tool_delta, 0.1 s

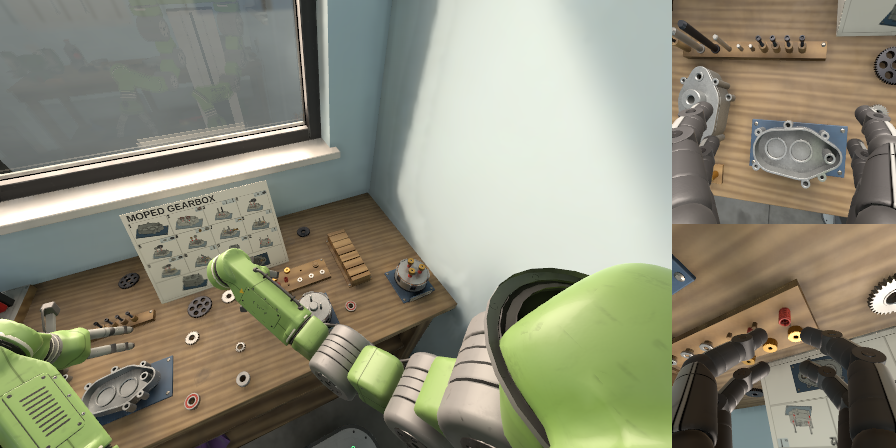R -228 712 434, 2 91 42, -100 0 5, 30, tips 18 -22 147, 18 23 147, -18 23 147, -18 -23 146. L -553 611 196, -29 91 30, 89 15 43, 126, tips 18 74 147, 18 -74 147, -18 -74 147, -18 74 147. Base. Camera 775, 0 72 70, 100 0 0

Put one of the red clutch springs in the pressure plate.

R501501502500500500499t500499500i500500500m500500500r500501500 L500500500 B500500500
